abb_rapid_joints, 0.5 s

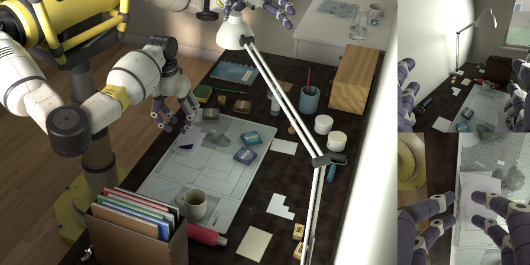R joints 76 13 -84 114 71 -96 78, 511 47 832, 12 4 -99, 93 34 13, 32, tips 29 -29 235, 29 29 235, -29 30 235, -29 -30 234. L joints 12 54 11 126 102 -48 68, 663 350 1210, 61 -79 -7, -79 -61 3, 202, tips 29 117 235, 29 -117 234, -29 -117 234, -29 117 234. Torso joints 610. Camera 1443 -1003 1953, -48 60 -64, 79 61 -1
T_ROB_R: MoveAbsJ [76.3,13.1,-84.5,114.0,71.2,-96.1,78.5], vmax, fine, tool0;
T_ROB_R: g_MoveTo 31.9;
T_ROB_R: Set_thumb [29.1,-28.8,234.5];
T_ROB_R: Set_index [29.5,28.7,234.7];
T_ROB_R: Set_middle [-29.5,30.1,234.5];
T_ROB_R: Set_ring [-29.5,-30.4,234.2];
T_ROB_L: MoveAbsJ [11.9,53.9,11.1,126.4,102.0,-47.6,67.8], vmax, fine, tool0;
T_ROB_L: g_MoveTo 201.7;
T_ROB_L: Set_thumb [29.5,116.9,234.5];
T_ROB_L: Set_index [29.5,-116.9,234.5];
T_ROB_L: Set_middle [-29.5,-116.9,234.5];
T_ROB_L: Set_ring [-29.5,116.9,234.5];
Set_torso [610.4];

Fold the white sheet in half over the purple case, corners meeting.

T_ROB_R: MoveAbsJ [74.6,13.5,-86.6,113.6,66.4,-93.3,76.8], vmax, fine, tool0;
T_ROB_R: g_MoveTo 31.1;
T_ROB_R: Set_thumb [29.2,-28.6,234.2];
T_ROB_R: Set_index [29.5,28.4,233.9];
T_ROB_R: Set_middle [-29.5,28.6,234.3];
T_ROB_R: Set_ring [-29.5,-28.1,234.0];
T_ROB_L: MoveAbsJ [12.0,54.0,11.1,126.5,101.9,-47.6,68.0], vmax, fine, tool0;
